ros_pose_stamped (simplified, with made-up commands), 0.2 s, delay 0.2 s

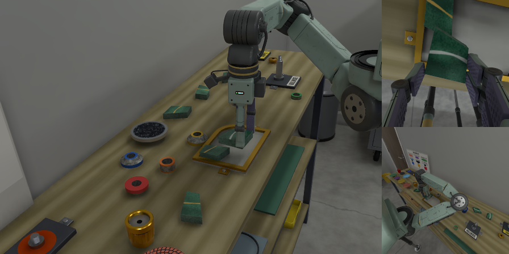R 467 178 74, 0 0 -100, 31 -95 0, 56. Base. Camera 114 868 526, 51 -71 -49, -83 -56 -6
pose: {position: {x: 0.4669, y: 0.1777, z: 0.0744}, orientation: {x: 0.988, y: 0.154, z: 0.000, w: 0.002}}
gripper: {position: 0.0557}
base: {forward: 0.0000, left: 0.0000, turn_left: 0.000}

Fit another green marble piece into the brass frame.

pose: {position: {x: 0.4615, y: 0.1923, z: 0.0622}, orientation: {x: 0.981, y: 0.193, z: 0.001, w: -0.002}}
gripper: {position: 0.0480}
base: {forward: -0.0001, left: -0.0002, turn_left: 0.000}
